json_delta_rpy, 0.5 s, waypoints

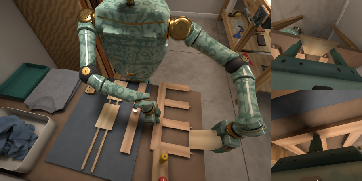R 400 213 835, -1 42 -91, -100 -1 1, 0. L 454 499 874, 0 -18 -98, 100 2 0, 98. Base. Camera 742 192 1569, -57 -16 -80, -23 97 -3

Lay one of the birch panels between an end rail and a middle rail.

{"right": {"position": {"x": 0.4, "y": -0.7, "z": -5.4}, "rotation": {"roll": -0.3, "pitch": 0.1, "yaw": -0.1}}, "left": {"position": {"x": 0.2, "y": 9.0, "z": -36.5}, "rotation": {"roll": -17.9, "pitch": -0.3, "yaw": 0.0}, "grip": 0.80}, "base": {"forward": 0.1, "left": -0.1, "turn_left": 0.0}}
